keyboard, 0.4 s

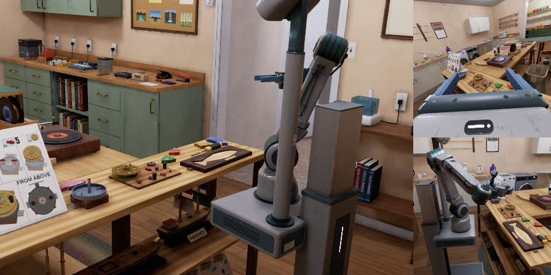R 226 278 1843, -99 7 -10, -9 11 99, 110. Base. Camera 658, 1 28 96, 100 -4 0

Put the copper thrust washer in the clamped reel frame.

> d1 B 7 0 2.6
